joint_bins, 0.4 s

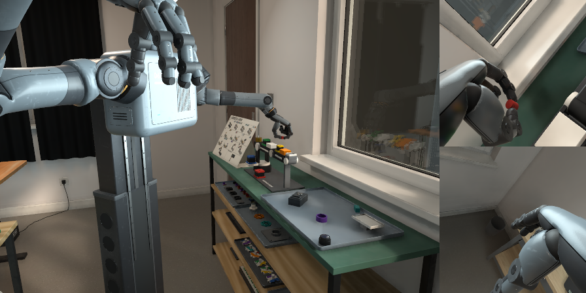R joints 0 82 41 102 -102 95 -165, 456 -441 521, 0 0 -100, 98 -18 0, 96, tips 17 -13 122, 29 106 123, 6 107 125, -18 107 121. L joints -51 56 45 91 81 -49 -13, 223 761 204, -1 0 -100, -89 -45 0, 2, tips 17 -33 107, 25 -57 108, 6 -45 63, -14 -43 56. Torso joints 800. Base. Camera 738 -767 515, -49 84 -21, 87 50 -2

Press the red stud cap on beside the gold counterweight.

128 128 128 128 128 128 128 255 128 128 128 128 128 128 128 128 128 128 128 128 131 115 168 84 153 92 59 0 128 128 128 128 128 128 128 128 128 128 128 128 129 128 128 128
